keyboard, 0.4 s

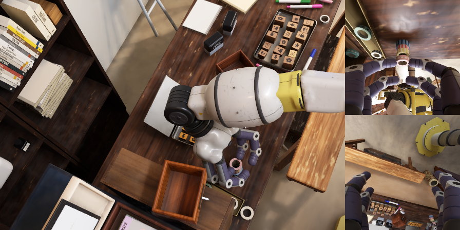R 716 1078 582, -17 98 2, -9 0 -100, 202, tips 29 -117 235, 29 116 235, -29 116 235, -29 -116 235. L 84 1198 308, 51 79 -32, 53 0 85, 31, tips 30 29 211, 29 -28 211, -29 -22 209, -29 22 208. Camera 1279, -11 92 39, 99 12 0

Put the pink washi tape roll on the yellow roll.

L> a1 f11 w1 x15 index 0 1 -1
